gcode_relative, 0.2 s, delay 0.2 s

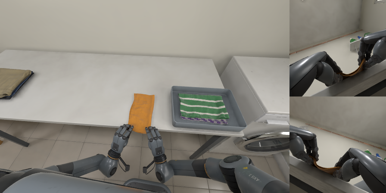R 408 35 813, 88 45 -15, 15 2 99, 0, tips 17 38 124, 24 52 125, 6 51 126, -13 47 121. L 402 132 816, 94 -32 -14, -15 0 -99, 0, tips 17 -37 124, 24 -52 125, 6 -51 125, -13 -47 121. Base. Head 9 52. Camera 124 11 1466, 62 9 -78, 15 -99 0

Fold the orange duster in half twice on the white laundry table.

T1 G91 G1 X-0.7 Y-0.1 Z7.9 A0.1 B2.5 C0.0 S0.0
T2 G91 G1 X-1.5 Y0.9 Z8.1 A0.1 B2.2 C0.2 S0.0
